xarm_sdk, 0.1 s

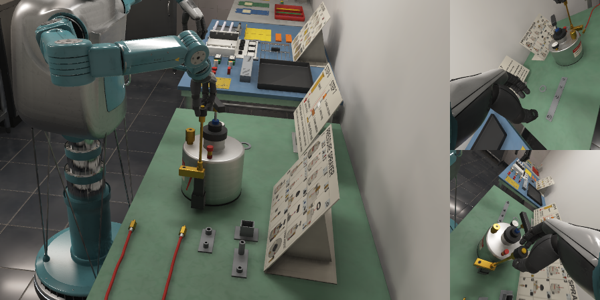R 455 -245 348, 0 -1 -100, 33 94 -1, 36, tips 15 22 124, 24 72 126, 7 73 125. L 335 337 384, 0 0 -100, -87 50 0, 39, tips 15 -20 124, 23 -74 126, 6 -74 125. Base. Camera 598 -1424 868, -5 88 -48, 99 10 6
right.set_servo_cartesian([455.3, -244.8, 347.6, -179.6, -0.1, 160.6])
right.set_gripper_position(315)
right.move_thumb(15.0, 21.6, 124.4)
right.move_index(23.6, 72.0, 125.7)
right.move_middle(6.9, 72.5, 124.9)
left.set_servo_cartesian([335.2, 336.8, 384.3, 180.0, 0.0, -120.0])
left.set_gripper_position(347)
left.move_thumb(15.4, -20.0, 124.4)
left.move_index(23.3, -74.0, 125.5)
left.move_middle(6.4, -74.3, 125.3)
base.move(0.0, 0.0, 0.0)

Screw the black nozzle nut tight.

right.set_servo_cartesian([455.2, -244.3, 347.8, -179.6, 0.0, 188.4])
right.set_gripper_position(319)
right.move_thumb(15.4, 20.8, 124.4)
right.move_index(23.5, 72.5, 125.7)
right.move_middle(6.9, 73.1, 124.9)
left.set_servo_cartesian([335.2, 337.0, 384.3, 180.0, 0.0, -120.0])
left.set_gripper_position(350)
left.move_thumb(15.3, -20.1, 124.4)
left.move_index(23.3, -74.1, 125.5)
left.move_middle(6.4, -74.4, 125.3)
base.move(0.2, -0.1, 0.0)
